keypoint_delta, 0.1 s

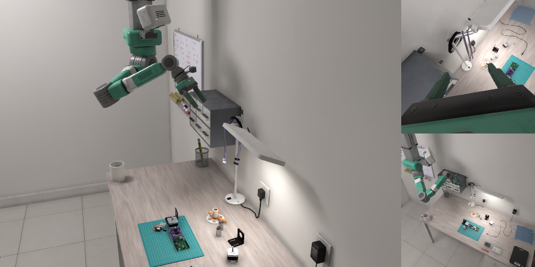R -8 497 1665, 59 77 -25, -39 -1 -92, 88. Base. Camera 1008, 0 36 93, 100 0 0

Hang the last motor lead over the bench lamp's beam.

R499500500498500500499501500 B500500500
